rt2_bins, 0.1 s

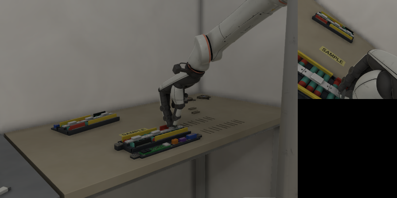R 486 346 853, 1 2 -100, 75 66 2, 0, tips 22 59 176, 33 71 178, 8 70 175, -14 57 90, -30 56 82. Base. Camera -518 355 1149, 98 7 -21, 6 -100 -3

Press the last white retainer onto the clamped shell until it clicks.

0 128 128 126 128 128 128 255 128 128 128 128 128 128 128 128 128 128 128 127 128 128 127 128 128 128
